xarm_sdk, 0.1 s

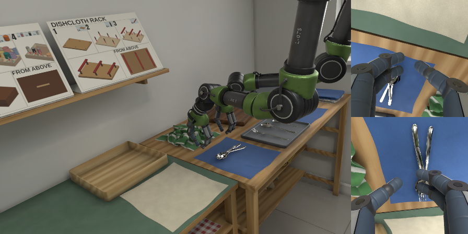R 544 -20 108, -1 3 -100, -100 2 1, 21, tips 0 -19 146, 12 18 147, -12 18 147. L 535 162 116, -1 0 -100, 98 18 -1, 15, tips 0 16 145, 12 -16 146, -12 -16 146. Base. Camera -179 923 635, 70 -62 -35, -69 -71 -12
right.set_servo_cartesian([543.8, -20.3, 108.5, 179.3, 2.0, -91.4])
right.set_gripper_position(138)
right.move_thumb(0.0, -19.4, 145.5)
right.move_index(11.5, 18.4, 147.1)
right.move_middle(-11.5, 18.1, 146.8)
left.set_servo_cartesian([535.4, 162.2, 115.5, -179.2, -0.2, 100.3])
left.set_gripper_position(104)
left.move_thumb(0.0, 16.4, 145.0)
left.move_index(11.5, -16.1, 146.2)
left.move_middle(-11.5, -16.1, 146.2)
base.move(0.0, 0.0, 0.0)

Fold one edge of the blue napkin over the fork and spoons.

right.set_servo_cartesian([565.8, -42.1, 121.7, 179.1, 1.1, -91.0])
right.set_gripper_position(140)
right.move_thumb(0.0, -19.5, 145.5)
right.move_index(11.5, 18.5, 147.1)
right.move_middle(-11.5, 18.2, 146.7)
left.set_servo_cartesian([562.2, 124.2, 120.7, -179.1, -0.2, 95.3])
left.set_gripper_position(130)
left.move_thumb(0.0, 18.8, 146.1)
left.move_index(11.5, -18.0, 146.9)
left.move_middle(-11.5, -18.0, 146.9)
base.move(0.0, 0.1, 0.0)
